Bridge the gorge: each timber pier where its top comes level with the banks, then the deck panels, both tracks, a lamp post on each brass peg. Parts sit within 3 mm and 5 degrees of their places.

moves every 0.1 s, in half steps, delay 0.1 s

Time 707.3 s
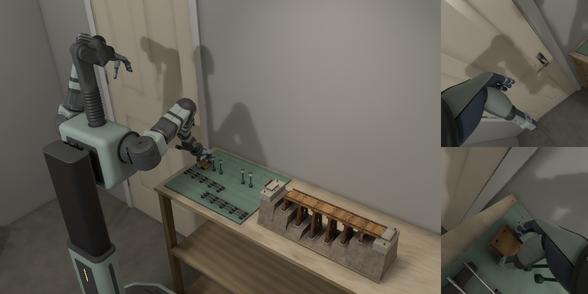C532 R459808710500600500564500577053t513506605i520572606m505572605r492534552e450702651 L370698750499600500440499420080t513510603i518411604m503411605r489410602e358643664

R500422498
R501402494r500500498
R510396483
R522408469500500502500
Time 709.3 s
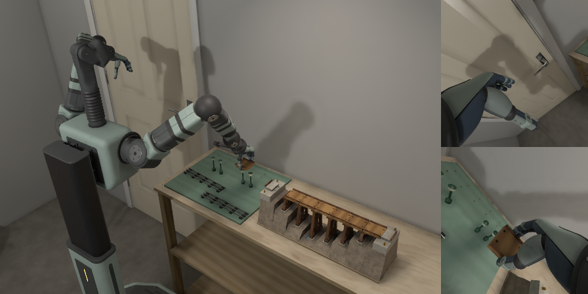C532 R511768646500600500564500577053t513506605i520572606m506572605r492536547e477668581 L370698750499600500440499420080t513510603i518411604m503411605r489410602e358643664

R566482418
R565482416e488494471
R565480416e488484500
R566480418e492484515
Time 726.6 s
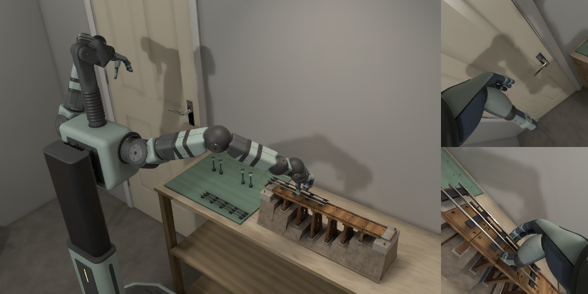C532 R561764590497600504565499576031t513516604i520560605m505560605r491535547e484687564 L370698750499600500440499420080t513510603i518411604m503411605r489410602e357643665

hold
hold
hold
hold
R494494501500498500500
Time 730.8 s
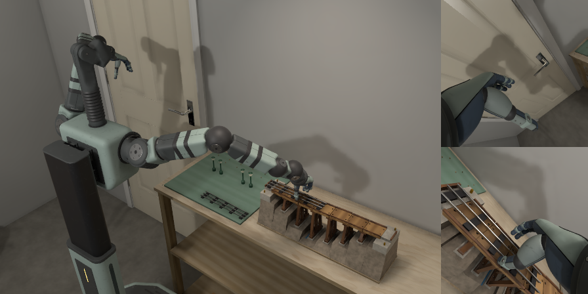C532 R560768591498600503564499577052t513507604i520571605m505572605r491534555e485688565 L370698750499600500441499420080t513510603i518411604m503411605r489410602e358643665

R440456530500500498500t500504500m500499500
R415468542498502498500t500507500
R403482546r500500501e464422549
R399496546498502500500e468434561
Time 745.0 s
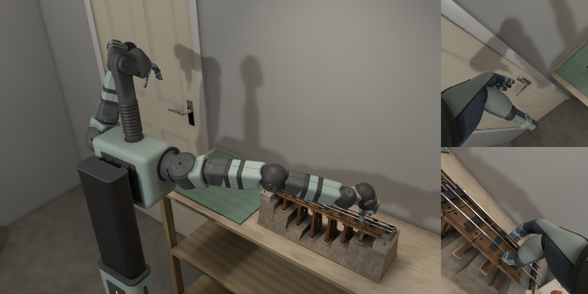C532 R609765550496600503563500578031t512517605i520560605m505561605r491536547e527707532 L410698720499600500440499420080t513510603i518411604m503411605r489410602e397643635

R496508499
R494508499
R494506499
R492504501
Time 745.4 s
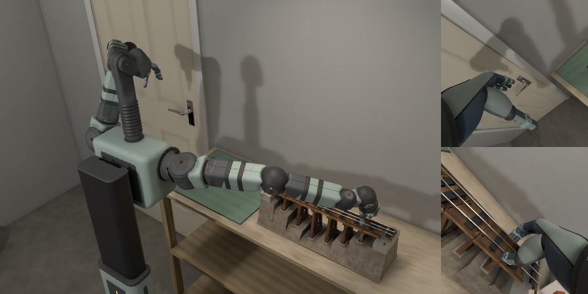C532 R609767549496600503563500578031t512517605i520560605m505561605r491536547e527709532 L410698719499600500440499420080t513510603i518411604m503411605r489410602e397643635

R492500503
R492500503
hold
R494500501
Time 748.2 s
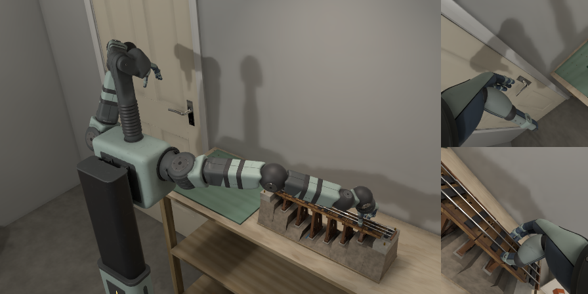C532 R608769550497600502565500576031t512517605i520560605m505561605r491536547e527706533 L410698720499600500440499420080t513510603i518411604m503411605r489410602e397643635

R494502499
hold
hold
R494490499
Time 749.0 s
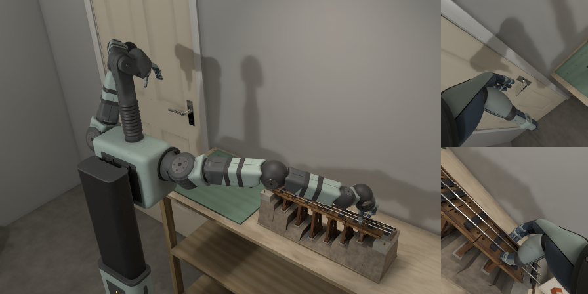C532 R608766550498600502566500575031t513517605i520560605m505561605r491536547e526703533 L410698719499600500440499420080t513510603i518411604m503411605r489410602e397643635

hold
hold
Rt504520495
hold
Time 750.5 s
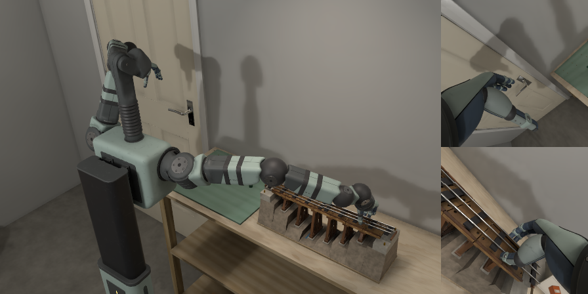C532 R608766550499600501566500575031t513517605i520560605m505561605r491536547e526701534 L410698719499600500440499420080t513510603i518411604m503411605r489410602e397643635

R499492496505502505500
R499500494
R496506499500502500500
R494508499
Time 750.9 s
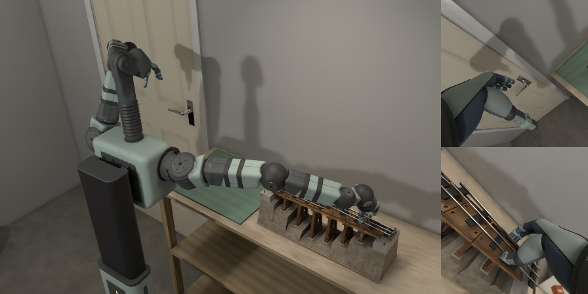C532 R609766549497600503567500574031t514517605i520561605m505560605r491536547e527705533 L410698719499600500440499420080t513510603i518411604m503411605r489410602e397643635

R494506501
R494504501
R492500503
R492500503
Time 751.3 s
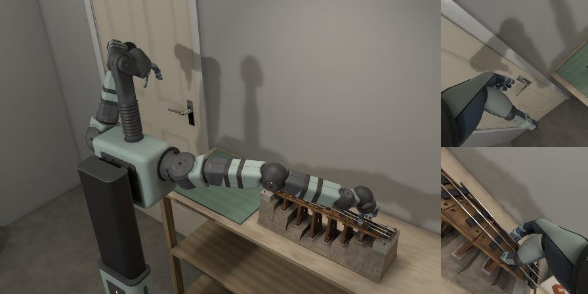C532 R609768550497600503568499574031t515517605i520561605m505560605r491536547e527705533 L410698720499600500440499420080t513510603i518411604m503411605r489410602e397643635

R494502501
hold
R496496501
Rt500520495m500492498
R494498501
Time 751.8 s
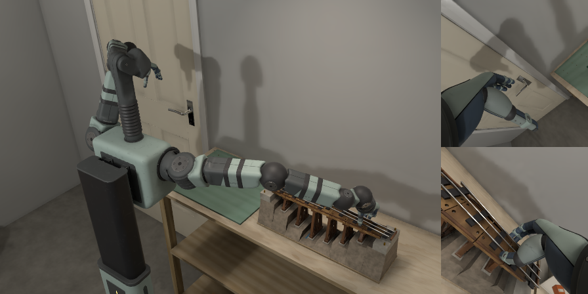C532 R609768550497600503568499574031t515517605i520561605m505560605r491536547e527705533 L410698719499600500440499420080t513510603i518411604m503411605r489410602e397643635

R494498499
hold
hold
R494486499
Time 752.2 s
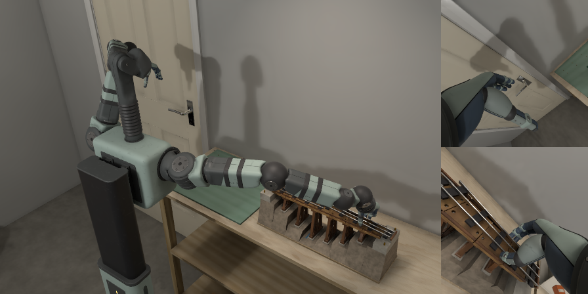C532 R609768550497600503568499574031t513517605i520561605m505561605r491536547e527705533 L410698720499600500440499420080t513510603i518411604m503411605r489410602e397643635

R494478501500498500500
R496480501498492498500
R495490497497486496500
hold
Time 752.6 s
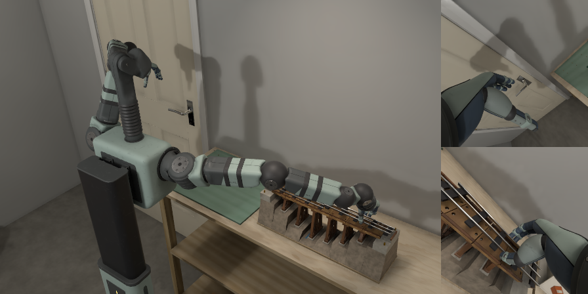C532 R609765550497600503566500575031t513517605i520561605m505561605r491536547e527704533 L410698719499600500440499420080t513510603i518411604m503411605r489410602e397643635

hold
hold
hold
hold
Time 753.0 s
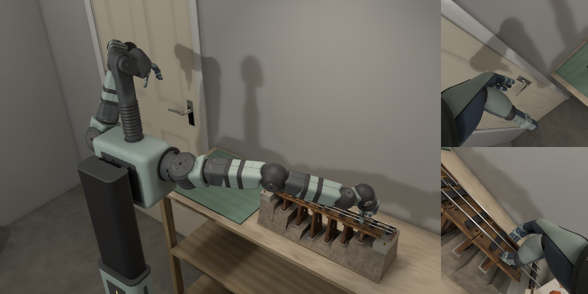C532 R609765549498600502563500578031t513517605i520561605m505561605r491536547e526706532 L410698719499600500440499420080t513510603i518411604m503411605r489410602e397643635

hold
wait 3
R494496499500500502500
R496496499503502504500
R496500501505502503500
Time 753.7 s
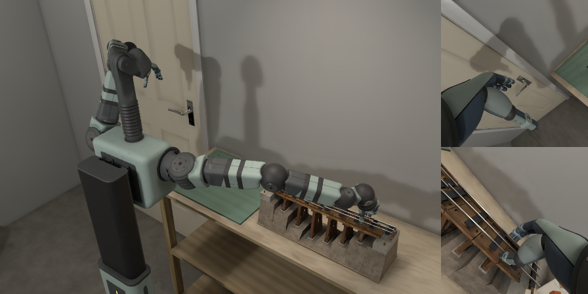C532 R609765549498600502562500578031t513517605i520561605m505561605r491536547e527706532 L410698719499600500440499420080t513510603i518411604m503411605r489410602e397643635

R494504499502502502500
R494506499
R494508499
R494508501
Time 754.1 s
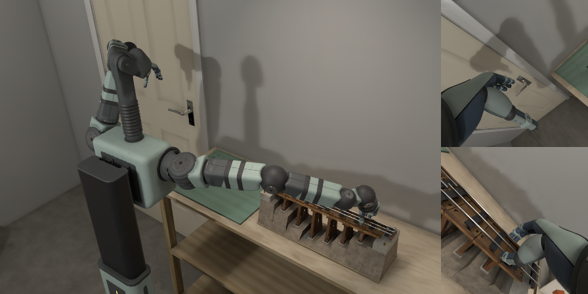C532 R609766549496600504564500577031t513517605i520561605m505561605r491536547e527707532 L410698719499600500440499420080t513510603i518411604m503411605r489410602e397643635

R494504501
R492500503
hold
R492498503
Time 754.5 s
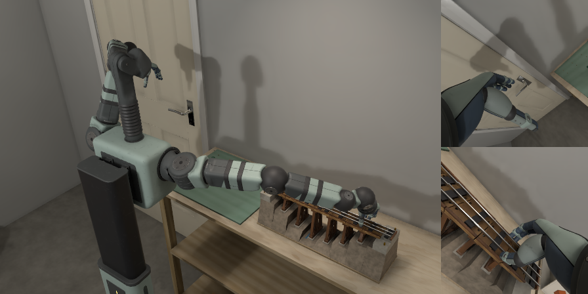C532 R609768549496600504564500577031t513517605i520561605m505561605r491536547e527708532 L410698720499600500440499420080t513510603i518411604m503411605r489410602e397643635

R494498501t500520495
hold
hold
hold
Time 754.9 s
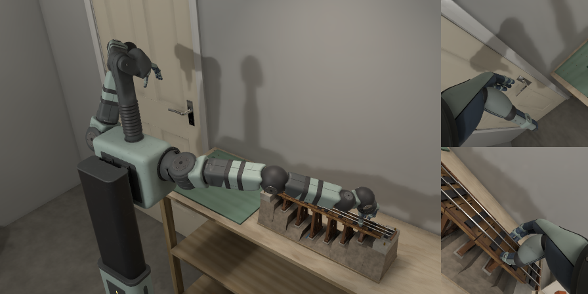C532 R608768550496600504564500577031t513517605i520561605m505561605r491536547e527708532 L410698720499600500440499420080t513510603i518411604m503411605r489410602e397643635

Rt500511498i500494499m500495499
Rt500501500i500499500m500499500
Rt500499500i500501500m500501500
hold
Rt500499500i500501500m500501500
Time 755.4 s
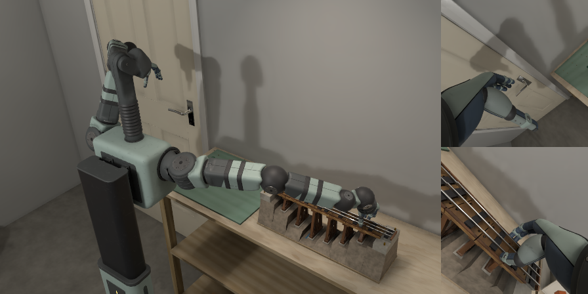C532 R609768550496600504564500577033t513516605i520562605m505562606r491536547e527708532 L410698720499600500440499420080t513510603i518411604m503411605r489410602e397643635

Rt500498500i500501500m500501500
Rt500495500i500505500m500505500
Rt500493500i500506500m500506500r500499504
Rt500493500m500506500
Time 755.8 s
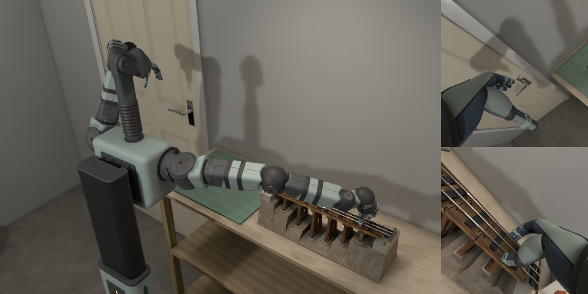C532 R609768550496600504564500577036t513516604i520565605m505564605r491536547e527708532 L410698719499600500440499420080t513510603i518411604m503411605r489410602e397643635

Rt500492500i500501500m500506500r500499504
Rr500499504
Rt500501500r500499504
R494490503
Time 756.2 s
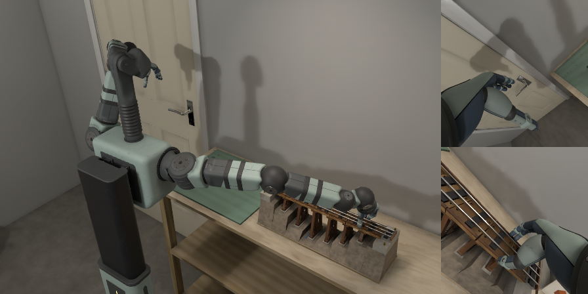C532 R608768550496600504564500577047t513508604i520568605m505568605r491535553e527708532 L410698719499600500440499420080t513510603i518411604m503411605r489410602e397643635

R493468509t500503500
R485454526500498500500m501500500r500500501
R473462552500494500500m500498500
R459476570500492500500m500497500e501436548
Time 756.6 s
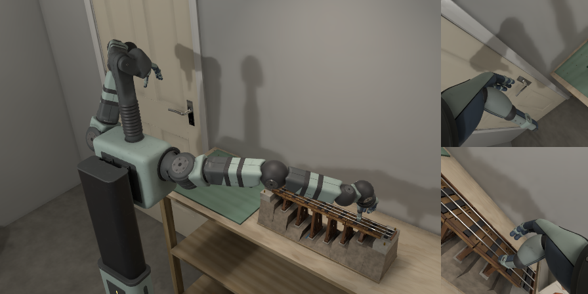C532 R607762553496600503563500578045t513511604i520567605m506570605r491534555e526703533 L410698719499600500440499420080t513510603i518411604m503411605r489410602e397643635

R451490585500492500500e499430565
R449502596500494500500e495432579
R447510598500492498500
R443514597498492498500
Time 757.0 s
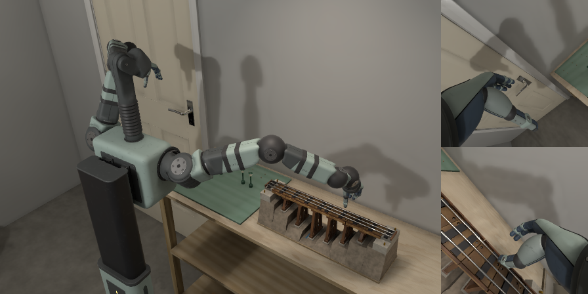C532 R598761572496600503559500581044t513511604i520567605m505567605r491534555e526688546 L410698720499600500440499420080t513510603i518411604m503411605r489410602e397643635

R440514595498492500500
R438512595500492500500
R436514594500490500500
R436514592500490498500
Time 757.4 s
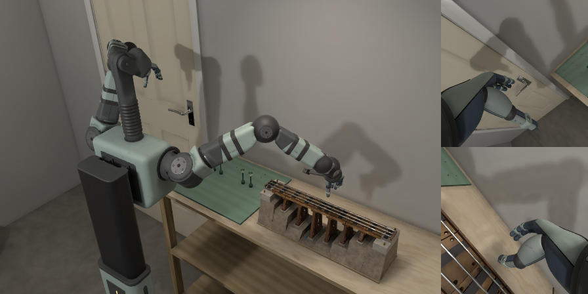C532 R586765592497600502554500584044t513511604i520567605m505567605r491534555e523679563 L410698720499600500440499420080t513510603i518411604m503411605r489410602e397643635

R434514592500492498500
R432516590500492500500
R429514588500492500500
R427514587500490500500
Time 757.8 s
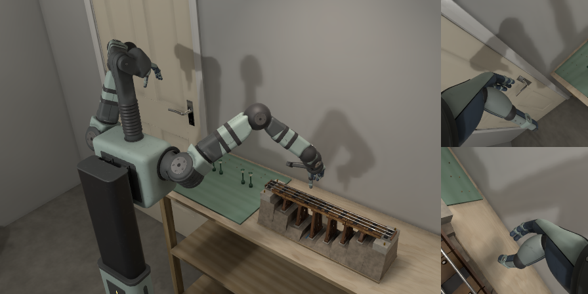C532 R573769612497600502548500587044t513511604i520567605m505567605r491534555e518675577 L410698720499600500440499420080t513510603i518411604m503411605r489410602e397643634

R423512585500490498500
R421514584500490498500
R420514580500492498500
R418514576498492500500
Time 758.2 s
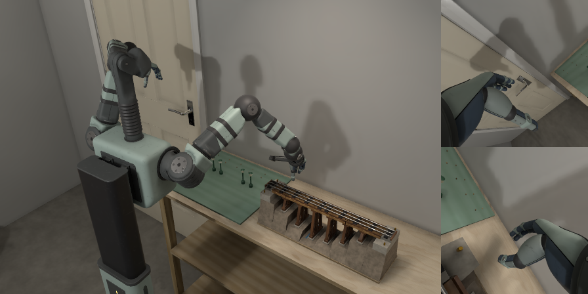C532 R558772630498600501542500591044t513511604i520567605m505567605r491534555e510673589 L410698720499600500440499420080t513510603i518411604m503411605r489410602e397643634

R415514574498490500500
R415514572500490500500
R413514571502492498500
R410514567500492498500
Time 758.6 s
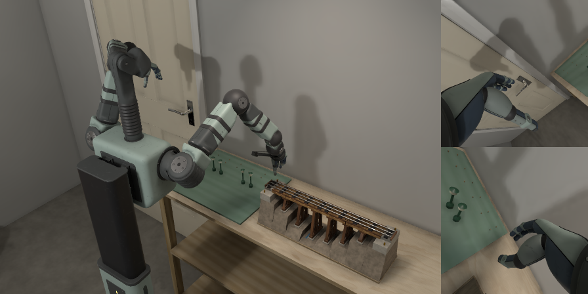C532 R540776646498600500536500593044t513511604i520567605m505567605r491534555e501672600 L410698720499600500440499420080t513510603i518411604m503411605r489410602e397643634

R408514565500490498500
R405514561500490500500
R405514559500490500500
R407516555500492500500e457510528
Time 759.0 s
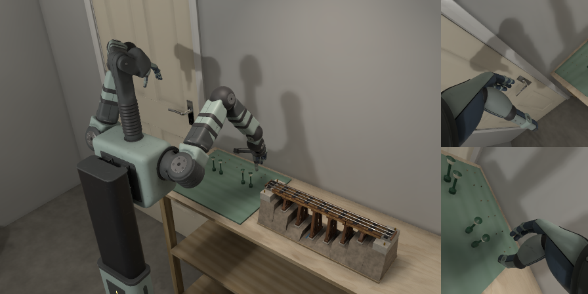C532 R521779660499600500530500595044t513511604i520567605m505567605r491534555e489673610 L409698720499600500440499420080t513510603i518411604m503411605r489410602e397643634

R418516548500492498500e476508515
R438514535500494498500e491510509
R462514519e505512505
R485514508e512514502
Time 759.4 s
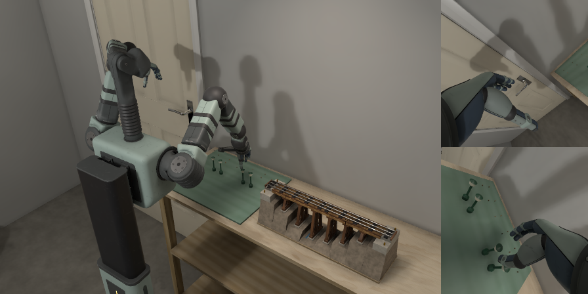C532 R505783670500600499525501597044t513511604i520567605m505567605r491534555e483674614 L409698720499600500440499420080t513510603i518411604m503411605r489410602e397643634

R496510501
R500506498
hold
hold
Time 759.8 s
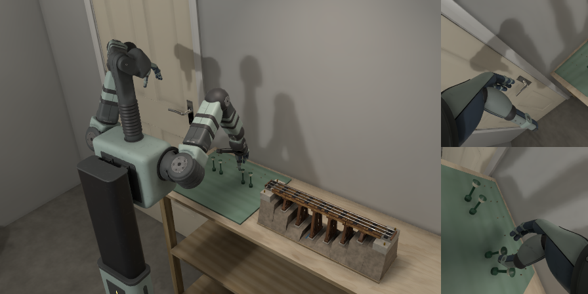C532 R504785670500600499525501597044t513511604i520567605m505567605r491534555e484676614 L410698720499600500440499420080t513510603i518411604m503411605r489410602e397643634

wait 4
R501500496
R503502495
R503502495
hold
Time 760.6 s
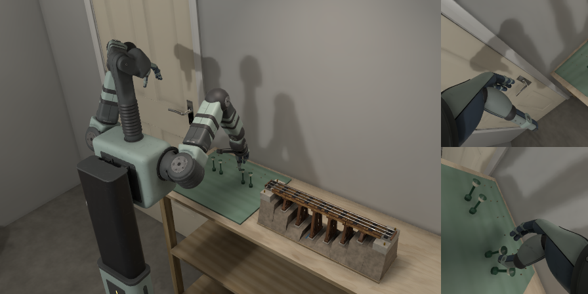C532 R505786670500600499525501597044t513511604i520567605m505567605r491534555e485676614 L409698720499600500440499420080t513510603i518411604m503411605r489410602e397643634

R502498498
hold
Rt500501500i500499500m500499500
Rt500504500i500495500m500496500
Ri500498500m500498500
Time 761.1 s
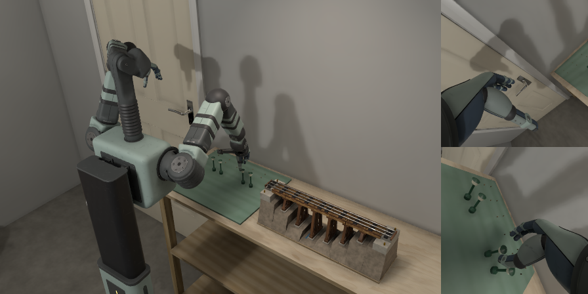C532 R505786670500600499525501597043t513511604i520567606m505567605r491534555e485676614 L409698720499600500440499420080t513510603i518411604m503411605r489410602e397643634

Rt499500500
Rt500502500i500498500m500498500
Rt500505499i500496499m500497499
Rt500501500i500499500m500499500
Rt500502500i500499500m500499500
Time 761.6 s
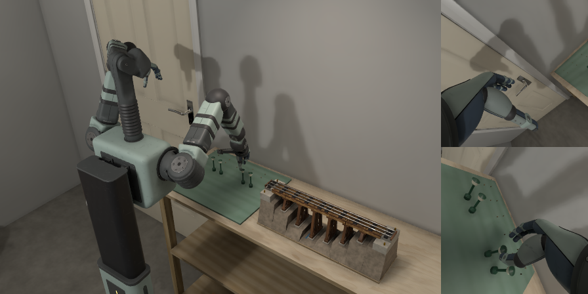C532 R505786670500600499525501597033t513516604i520562605m505563605r491534555e485676614 L409698720499600500440499420080t513510603i518411604m503411605r489410602e397643634

Rt500499500i500501500
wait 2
R503508495t500502500i500497500m500498500
R507518493t500504500i500496500m500496500
R505526493502500500500i500496500m500496500
R501528496t500504500i500496500m500496500
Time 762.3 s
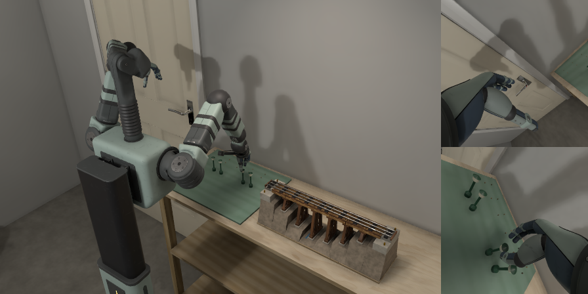C532 R506788670500600500525500597029t513518604i520560605m505560605r491534555e486678615 L409698720499600500440499420080t513510603i518411604m503411605r489410602e397643634

R500522498t500503500i500496500m500496500
R500512498t500503500i500496500m500496500
Rt500503500i500496500m500496500
Rt500503500i500496500m500495500
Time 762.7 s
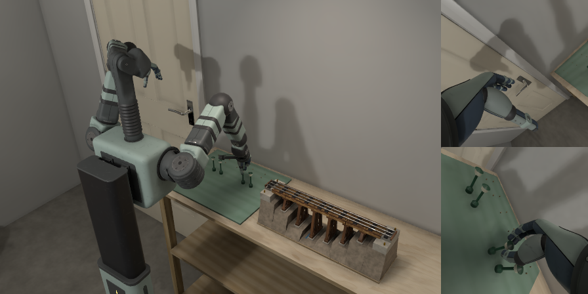C532 R506793670500600500525500597021t513522604i520555605m505555605r491534555e487682616 L410698720499600500440499420080t513510603i518411604m503411605r489410602e397643634

Rt500504500i500496500m500496500
Ri500496500m500495500
Rt500504500i500496500m500495500
Rt499504500i500495500m500495500
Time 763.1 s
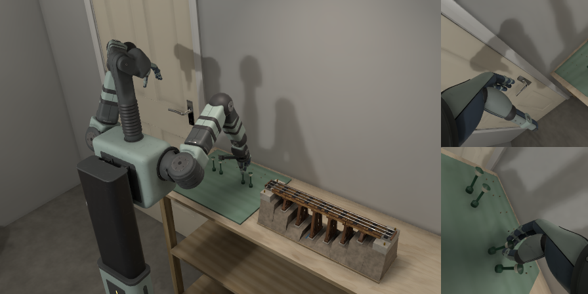C532 R506792669500600500525500597012t513525604i520551605m505550605r491534555e487682616 L409698720499600500440499420080t513510603i518411604m503411605r489410602e397643634

Rt500499500i500495500m500495500
Rt500503499i500499499m500499499
R500496498t501508498i499498499m500498499r500500499
R500476498t501514496i499497498m500497498r500500497
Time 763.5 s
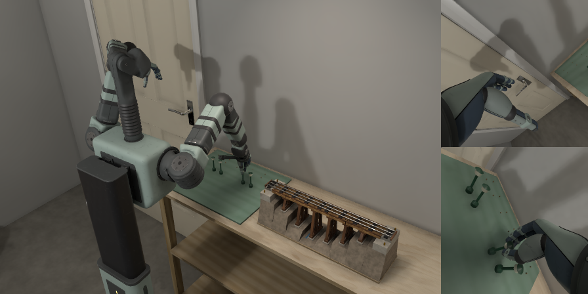C532 R506792669500600500525500597010t513525605i520548605m505547605r491534555e487682616 L409698720499600500440499420080t513510603i518411604m503411605r489410602e397643634

R498448498t501513496
R499416496i499493498m499494497
R503398490r500500498
R517394474r500500498
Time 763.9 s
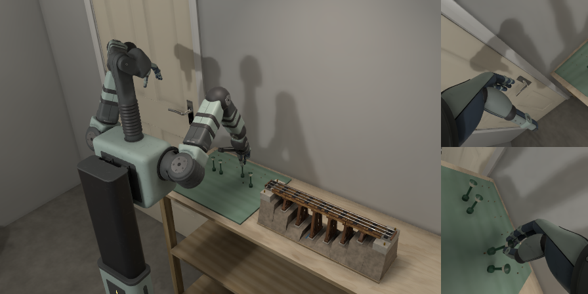C532 R506780669500600500525500597007t513528604i520549605m505547605r491534552e485674613 L410698720499600500440499420080t513510603i518411604m503411605r489410602e397643634

R532406453r500500498
R546420435
R556432422m500496498r500501498
R559442417
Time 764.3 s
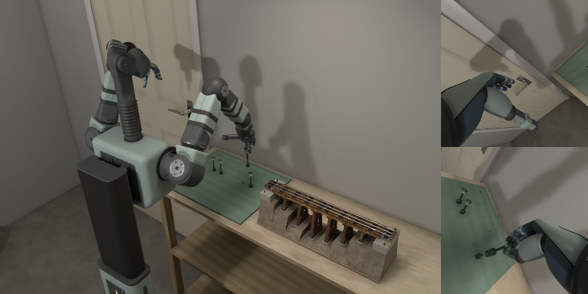C532 R514761659500600500526500597007t513528604i520549606m505546605r491534550e484659600 L409698720499600500440499420080t513510603i518411604m503411605r489410602e397643634

R561446415
R561454413i498492497r500501498
R562462411
R564472408
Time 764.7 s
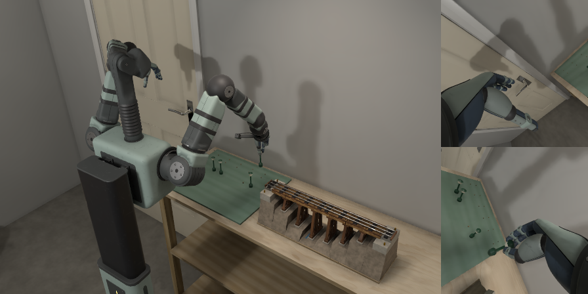C532 R527750641500600501526499597007t513528604i520549606m505546605r491536548e489651584 L410698720499600500440499420080t513510603i518411604m503411605r489410602e397643634

R564482410
R552502426
R535520449
R519526473
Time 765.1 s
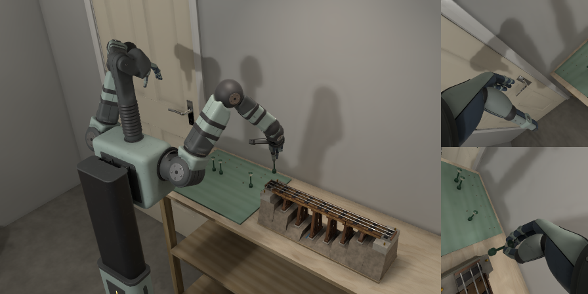C532 R539748624500600501525499597007t513528604i520549606m505546605r491536547e495650571 L410698719499600500440499420080t513510603i518411604m503411605r489410602e397643634

R505520491
R498512498
R496506499
hold
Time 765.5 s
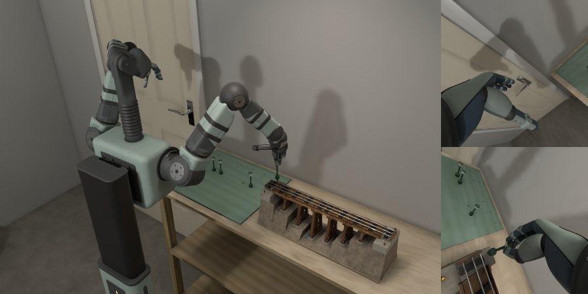C532 R541753622500600500525500597007t513528604i520549606m505546605r491536547e499653571 L410698720499600500440499420080t513510603i518411604m503411605r489410602e397643635

hold
hold
hold
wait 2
R496498501
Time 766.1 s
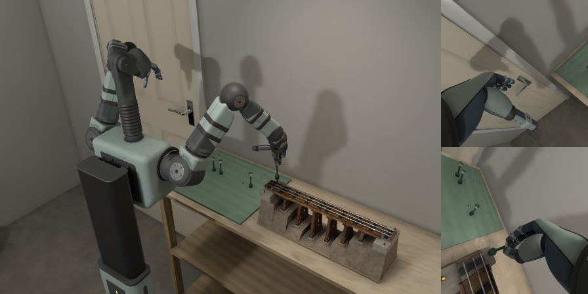C532 R541753622500600500526500597007t513528604i520549606m505546605r491536547e499653571 L410698720499600500440499420080t513510603i518411604m503411605r489410602e397643634

hold
R496498501
hold
Ri498492497m500497499
hold
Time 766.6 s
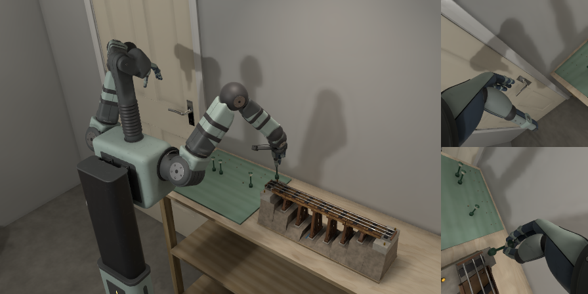C532 R540753622500600500526500597007t513528604i520549606m505546605r491536547e499653571 L410698720499600500440499420080t513510603i518411604m503411605r489410602e397643634

hold
hold
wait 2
R497498496504500499500
R499500494508500499500
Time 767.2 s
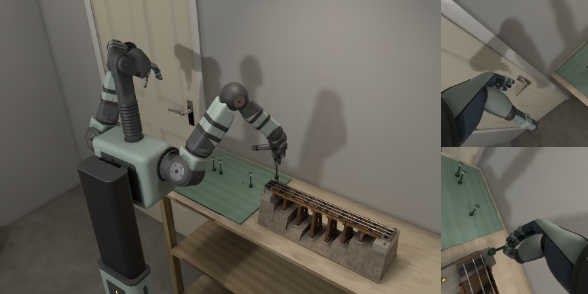C532 R540753622500600500526500597007t513528604i520549606m505546605r491536547e499653571 L410698720499600500440499420080t513510603i518411604m503411605r489410602e397643634

R499500492508500497500
R499500492508500497500
hold
R497500496
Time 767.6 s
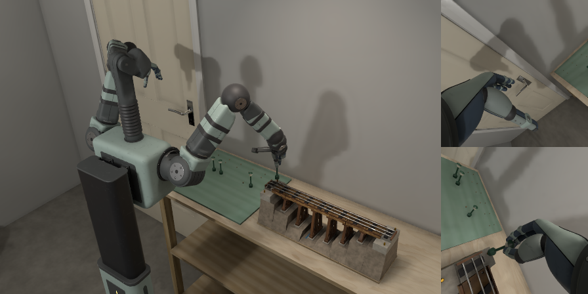C532 R540753621502600506525494597007t513528604i520549606m505546605r491536547e501653568 L410698720499600500440499420080t513510603i518411604m503411605r489410602e397643634

hold
hold
hold
R498498498
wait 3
R500500500
R500504500
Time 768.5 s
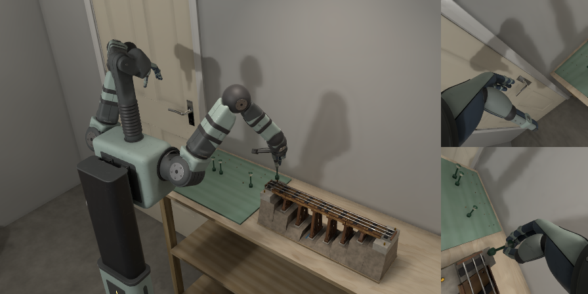C532 R540753621502600506525493596007t513528604i520549606m505546605r491536547e501653568 L410698720499600500440499420080t513510603i518411604m503411605r489410602e397643634

R498508500
R498510500
R498510498
R498510498i498491496
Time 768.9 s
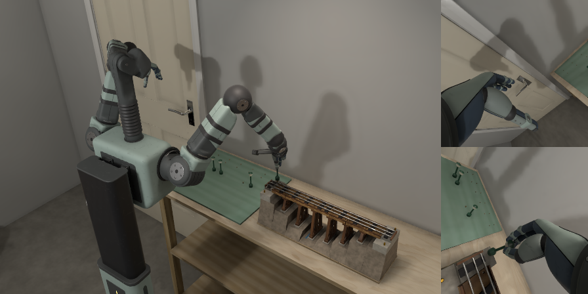C532 R541755621502600506525493597007t513528604i520549606m505546605r491536547e502654568 L410698720499600500440499420080t513510603i518411604m503411605r489410602e397643634

R498510498
R498506498
hold
hold
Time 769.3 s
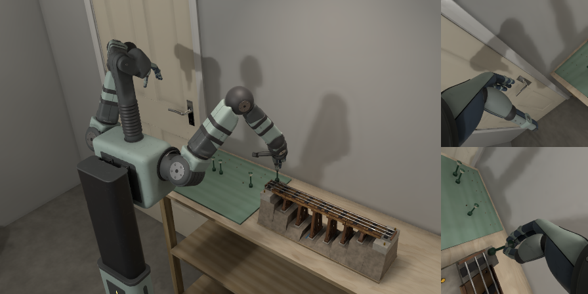C532 R541757621501600506525493596007t513528604i519549605m505546605r491536547e503656569 L410698720499600500440499420080t513510603i518411604m503411605r489410602e397643634

Rt500507498i499494498m500498499
Rt500502500i500499500m500499500
Rt500499500i500501500m500501500
hold
R498500498t500499500i500501500m500501500
Ri500501500m500502500
Rt500496500i500504500m500505500
Rt500492500i500509500m500512500r500499503
